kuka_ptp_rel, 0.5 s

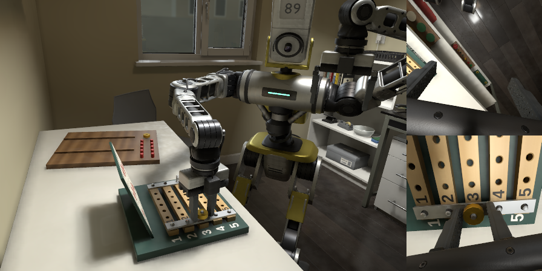R joints 91 8 -97 52 -85 86 166, 566 -56 56, 0 0 -100, -85 53 0, 37. L joints 148 48 -108 111 -46 101 -119, 317 191 321, 0 0 -100, 0 100 0, 110. Torso joints 287. Base. Camera 1116 202 486, -84 -41 -35, -45 89 4

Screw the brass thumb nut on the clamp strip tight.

R: PTP_REL {A1 -0.38, A2 0.53, A3 1.11, A4 0.73, A5 -0.96, A6 0.20, A7 -49.79}
